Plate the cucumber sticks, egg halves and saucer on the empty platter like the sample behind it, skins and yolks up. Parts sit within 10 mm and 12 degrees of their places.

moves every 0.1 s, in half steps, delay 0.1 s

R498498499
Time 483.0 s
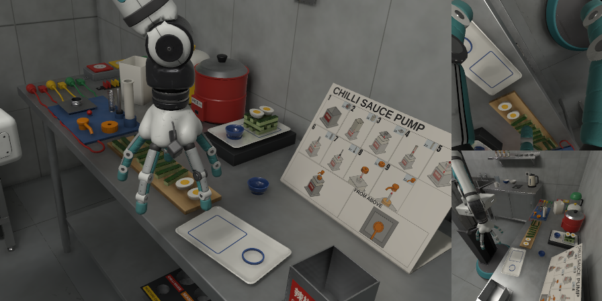C529 R483607418500600500428500570158t500410647i585472647m553573647r447573647l415472647e418467413

Ri502499499l498499499
Ri510497495l490497495
Ri519494490l481494490
Ri518494489l482494489
Ri517495487l483495487
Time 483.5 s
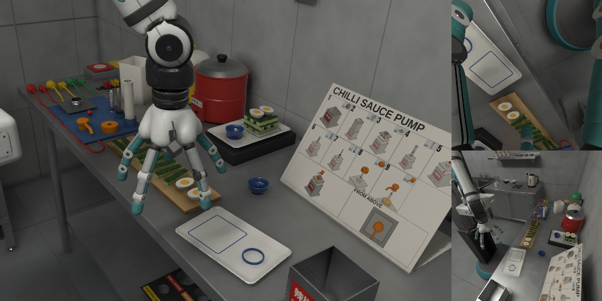C529 R483607418500600500428500570158t500410647i600467640m553573647r447573647l400467640e417467413

Ri509497492l491497492
Ri509497492l491497492
hold
Ri504499496l496499496
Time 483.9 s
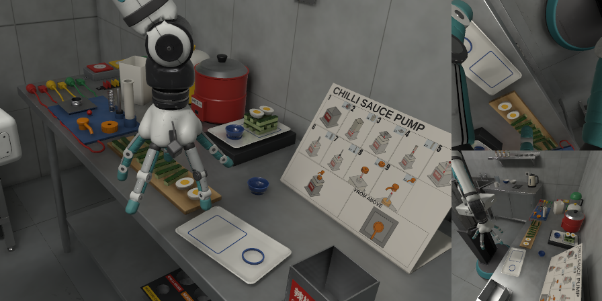C529 R483607418500600500428500570158t500410647i611464631m553573647r447573647l389464631e417467413

R501500509
R501500524
R502498544499498497500
R502498561495498496500
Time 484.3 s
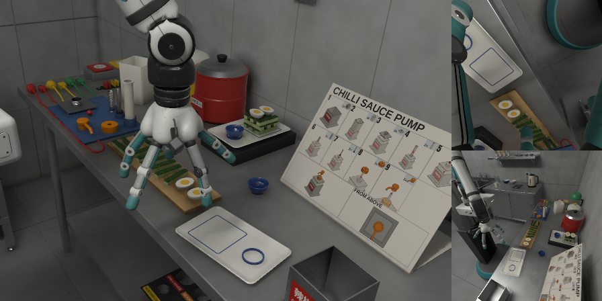C529 R484607422500600500428500570158t500410647i613464629m553573647r447573647l387464629e418467414

R502498578494498493500
R503500596495496492500
R503502607493494491500
R504508611491494490500
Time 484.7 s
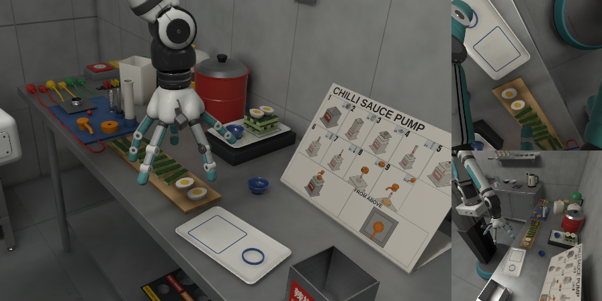C529 R485607441506600495426508567158t500410647i613463629m553573647r447573647l387463629e418468421

R505518614491494490500
R506526612492494488500
R505536609494494489500
R504546605494494489500
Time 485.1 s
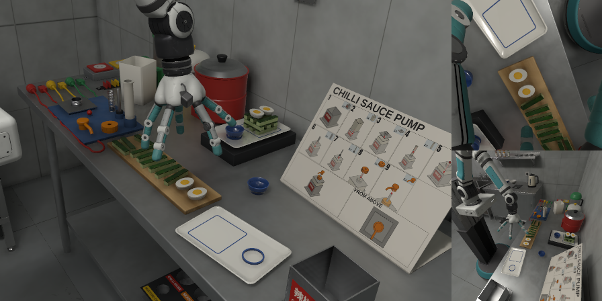C529 R486612466514598487424519563158t500410647i613463629m553573647r447573647l387463629e422472434

R503550596494494489500
R503552587495496490500
R502550572497496492500
R502548555496496494500
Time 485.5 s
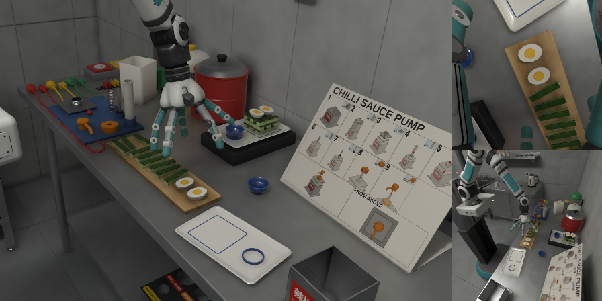C529 R487624487522596482424528559158t500410647i613463629m553573647r447573647l387463629e427483451

R502542533
R499534513501500498500
R500522500
hold
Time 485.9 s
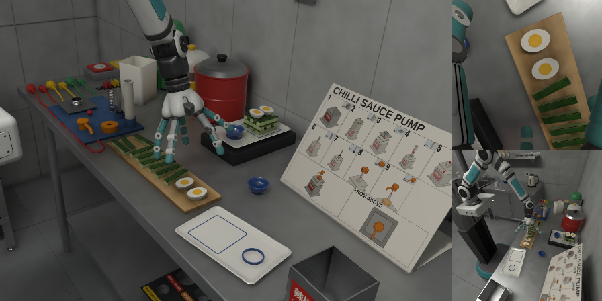C529 R487633494524595481424531557158t500410647i613463629m553573647r447573647l387463629e430491460

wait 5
R500498496
hold
R500496496
hold
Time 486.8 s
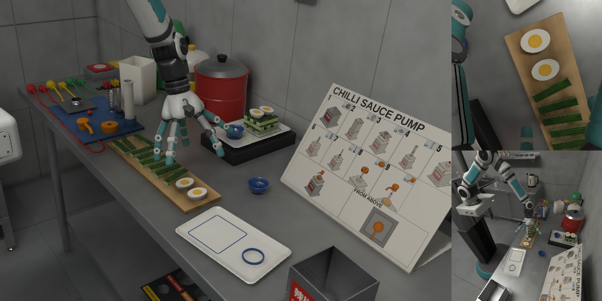C529 R488633494525595481424531557158t500410647i613463629m553573647r447573647l387463629e431492460

hold
R501514498
R502530501
R505546504
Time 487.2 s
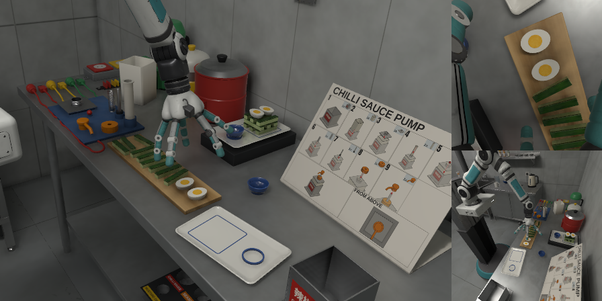C529 R488634493525595481424531557158t500410647i613463629m553573647r447573647l387463629e431493461

R503554503
R502556501
R501550498
R499538497
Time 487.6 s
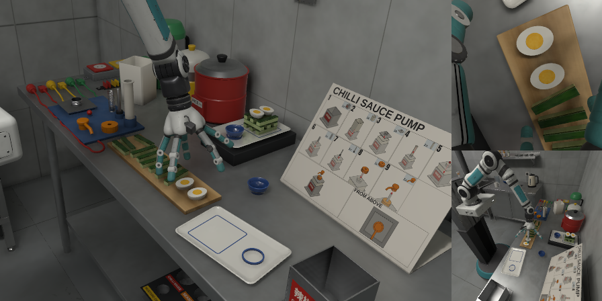C529 R489646495524595481424531557158t500410647i613463629m553573647r447573647l387463629e435501465

R499522497
R499510497
hold
hold
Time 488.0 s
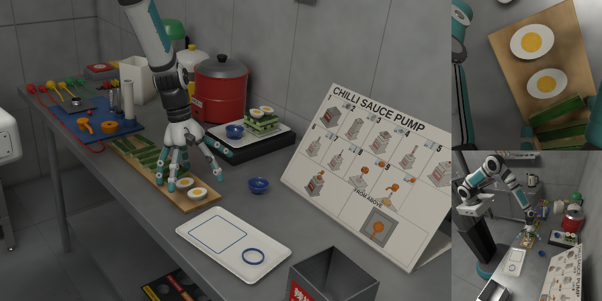C529 R488652495525595481424531557158t500410647i613463629m553573647r447573647l387463629e437505467

hold
R500500496t500504500m498497500r502497500
Rt500507500m496494500r504494500
R501500496t500509500m495493500r505493500
Rt500510500m494492500r506492500
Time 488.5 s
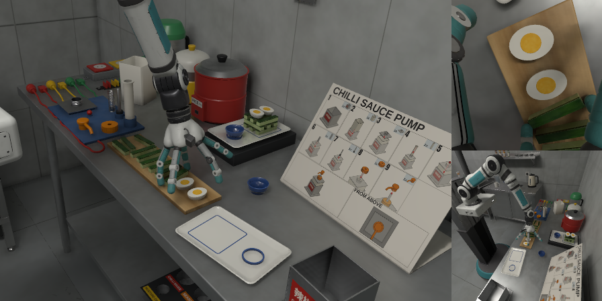C529 R488652494525595481424531557152t500416647i613463629m549568647r451568647l387463629e437505467

Rm499498500r501498500
Rt500499501i497501503m499499501r501499501l503501503
Rt500497501i494502505l506502505
R499496497t500500501i494502505m497497501r503497501l506502505
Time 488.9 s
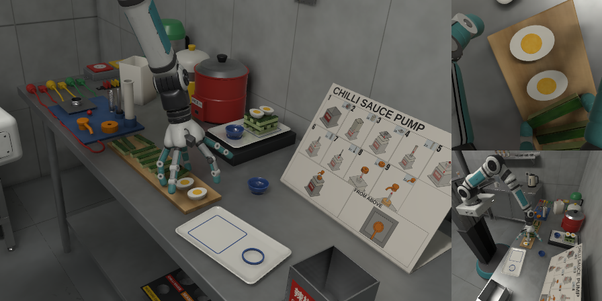C529 R489652494525595481424531557143t500421648i612464630m547564647r453564647l388464630e438505467

R499482497t500503500i494502505m497497500r503497500l506502505
R500468496500502500500i494502504l506502504
R500464483500510500500i494502504m497498500r503498500l506502504
R502468467500520500500i495502504l505502504
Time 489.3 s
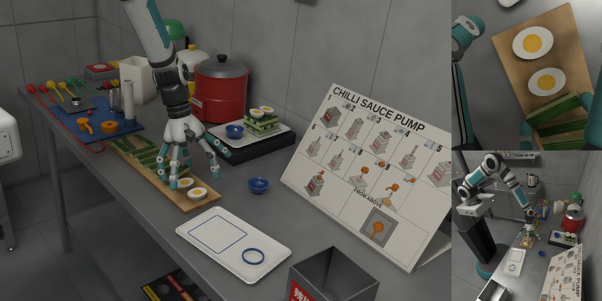C529 R489648494524595481425531558138t500424648i604467636m546562647r454562647l396467636e436503466

R504480452500530500500
R504490446500538500500i496501503l504501503
R503494443500544500500
R504496441500548500500
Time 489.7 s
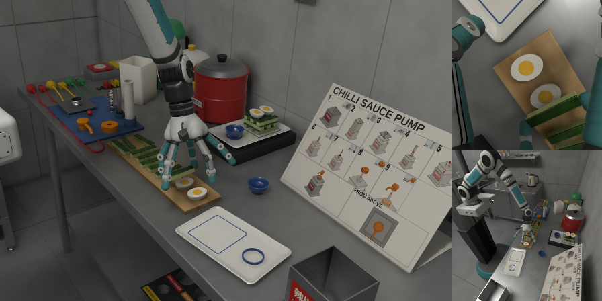C529 R489644483519595476442531575137t500424648i599468640m546561647r454561647l401468640e437499461

R504496441500550500500
R505496444500548500500
R504496446500548500500
R503498448500548500500
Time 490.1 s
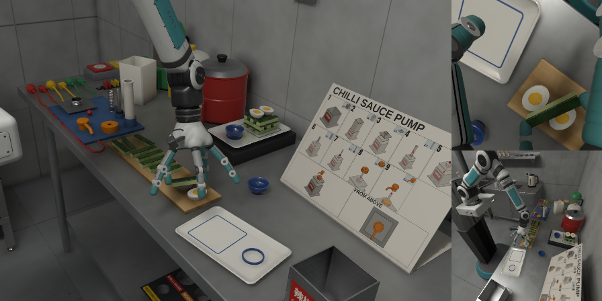C529 R490644471509595471474531592137t500424648i598468641m546561647r454561647l402468641e441498456

R503498448499548502500
R504498446499548502500
R504500446500548500500
R502502445500548500500
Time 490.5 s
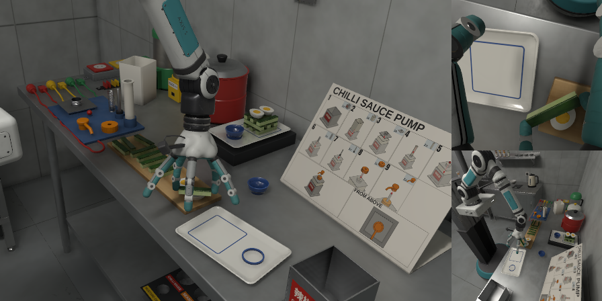C529 R490644459497595469510531595137t500424648i598468641m546561647r454561647l402468641e446498450

R503502443500548500500
R503500443500548500500
R503500443500544500500
R502502445500540500500
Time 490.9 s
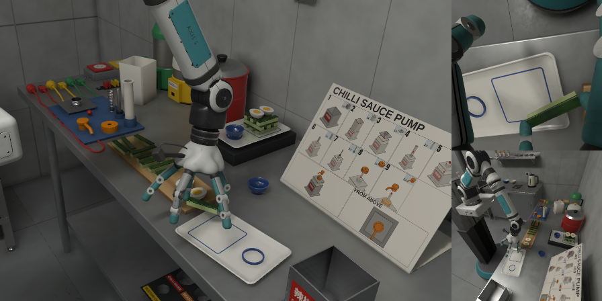C529 R491644447486595473544531585137t500424648i598468641m546561647r454561647l402468641e450498442

R502504451500536500500
R502508458500528500500
R501514470498516499500
R501518481498508499500
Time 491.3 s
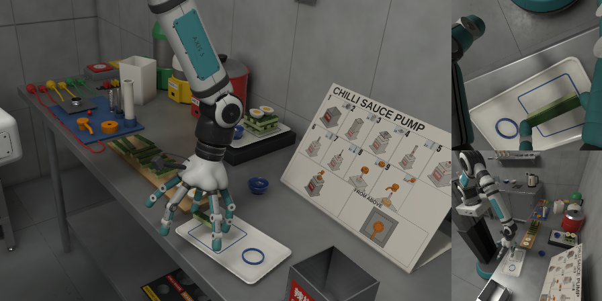C529 R491646437479595477563531571137t500424648i598468641m546561647r454561647l402468641e454499435

R499512491500502500500
R497504497
hold
R498498499
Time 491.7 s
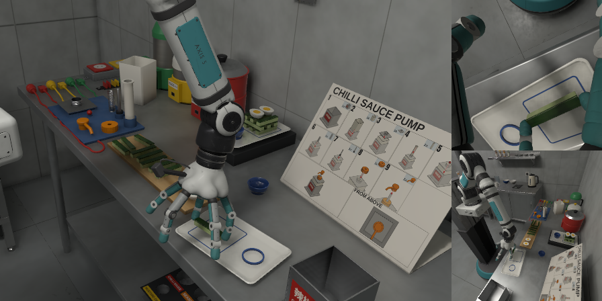C529 R492649435479595477564531570137t500424648i598468641m546561647r454561647l402468641e456501434

hold
hold
hold
R497498501
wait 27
R498500499
R498512499500502500500
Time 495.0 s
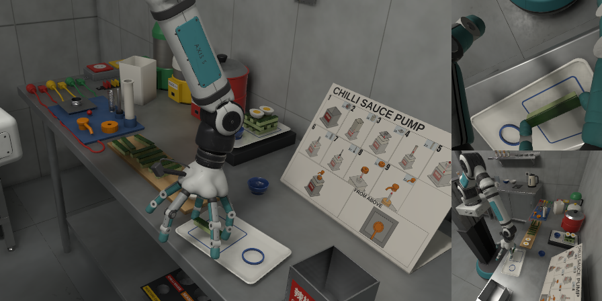C529 R491649436479595477564531570137t500424648i598468641m546561647r454561647l402468641e456501434

R498524499500506500500
R498526499
R498520499
R498510499
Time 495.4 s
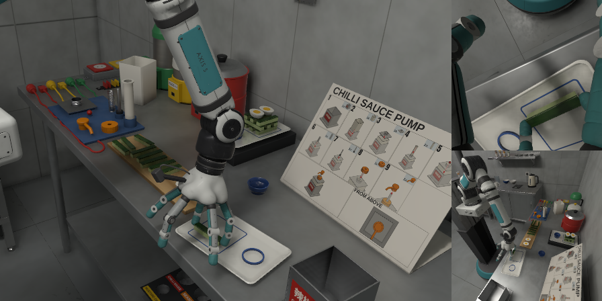C529 R491653436478595478566531569137t500424648i598468641m546561647r454561647l402468641e458504434

hold
hold
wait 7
Rm498500500r502500500
R498498499500498500500t500495500i505498496m501504501r499504501l495498496
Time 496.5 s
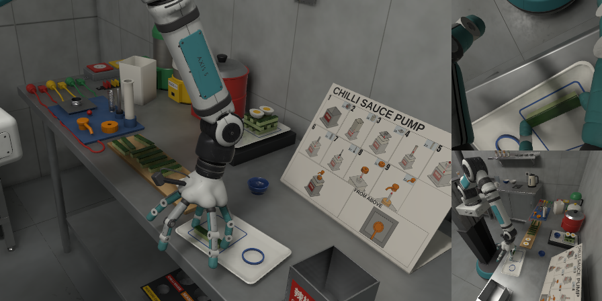C529 R491654436478595478566531569137t500424648i598468641m546561647r454561647l402468641e458505435

Rt500489499i512496491m505509500r495509500l488496491
R498492499500500500500t500490499i512496491m506510499r494510499l488496491
R498478499t500492499i509497493l491497493
R497464501i505498495l495498496
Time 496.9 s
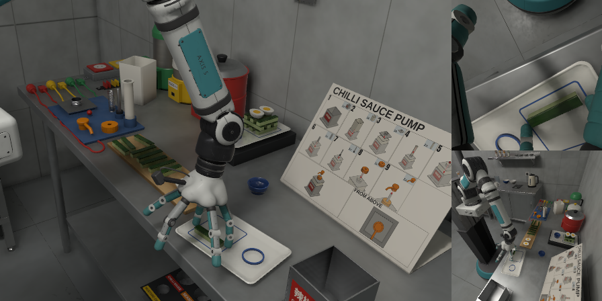C529 R491653436478595477565531569158t500413647i609465632m552571647r448571647l391465632e458505435

R497458514500490500500
R492456531500478500500
R489464551500468500500r500501500
R486474563500458500500i501500500
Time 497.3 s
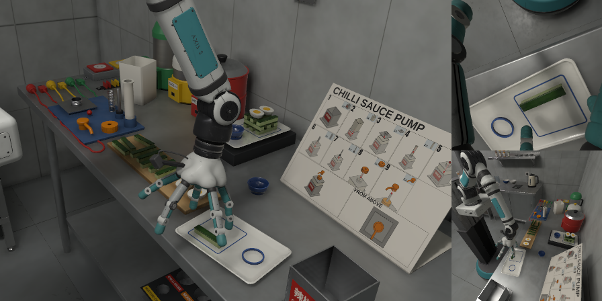C529 R490644441481595475557531576158t500410646i612463629m553572647r447572647l388463630e453499436

R484482569500452500500
R486484570500450500500
R486484570500450500500m500501500
R485486567500450500500
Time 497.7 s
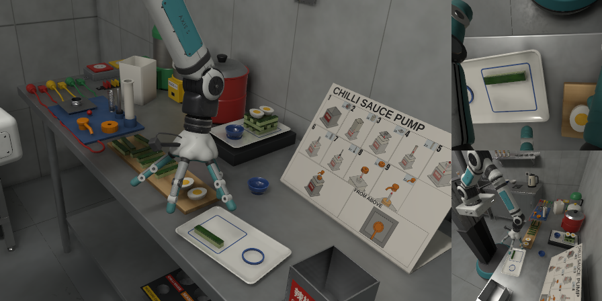C529 R488640456492595470526531591158t500410647i613463629m553572646r447573646l388463630e446496446

R485490565500450500500
R488494564502450501500
R487500566502450501500
R485506565501450498500
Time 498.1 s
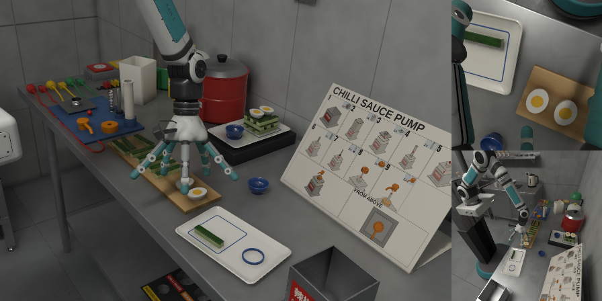C529 R485639471504595469489531594158t500410647i613463629m553573646r447573646l388463630e440495454

R485508567501450498500
R486508570502450501500
R486508568502454501500
R489510562500460500500
